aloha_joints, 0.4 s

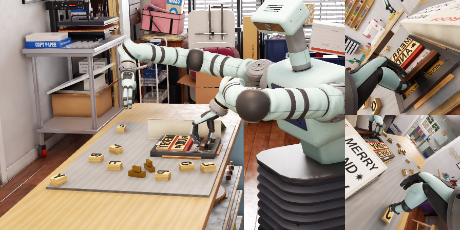R joints 82 83 -51 76 150 -94 -23, 580 -361 120, -1 0 -100, 43 90 0, 54, tips 13 6 105, 18 72 106, 4 72 105. L joints 107 39 -76 126 88 -97 112, 422 -44 44, 1 4 -100, -86 51 1, 11, tips 13 -27 105, 18 -51 105, 3 -51 105. Torso joints 147. Base. Camera 1063 1618 617, -30 -92 -26, -95 32 -3
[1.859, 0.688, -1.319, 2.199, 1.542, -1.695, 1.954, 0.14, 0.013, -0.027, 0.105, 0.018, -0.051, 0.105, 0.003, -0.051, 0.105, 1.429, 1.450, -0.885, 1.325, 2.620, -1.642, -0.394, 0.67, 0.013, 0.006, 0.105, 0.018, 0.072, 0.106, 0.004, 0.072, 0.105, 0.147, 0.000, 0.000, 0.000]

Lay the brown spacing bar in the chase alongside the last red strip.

[1.809, 0.703, -1.312, 2.209, 1.497, -1.656, 1.940, 0.00, 0.014, -0.041, 0.101, 0.018, -0.042, 0.103, 0.004, -0.046, 0.103, 1.429, 1.450, -0.885, 1.325, 2.620, -1.642, -0.394, 0.66, 0.013, 0.006, 0.105, 0.018, 0.072, 0.106, 0.004, 0.072, 0.105, 0.147, 0.000, 0.000, 0.000]
